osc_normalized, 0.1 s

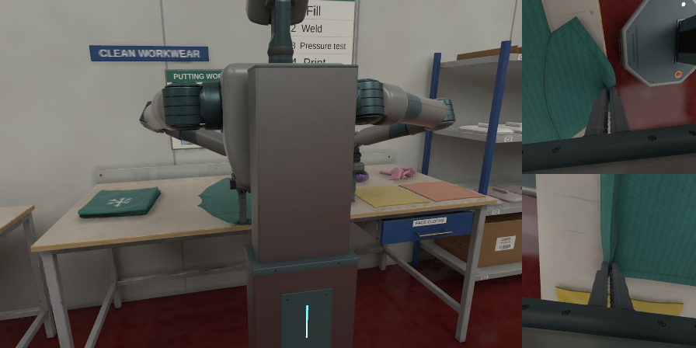R 515 -442 825, 0 0 -100, 100 3 0, 5. L 372 69 826, 0 0 -100, -100 -3 0, 5. Base. Camera -761 202 1285, 95 -17 -24, -18 -98 -2

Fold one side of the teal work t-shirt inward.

[-0.064, -0.002, -0.002, 0.000, 0.000, 0.000, 0.90, -0.066, -0.002, 0.001, 0.000, 0.000, 0.000, 0.90, 0.000, 0.000, 0.000]
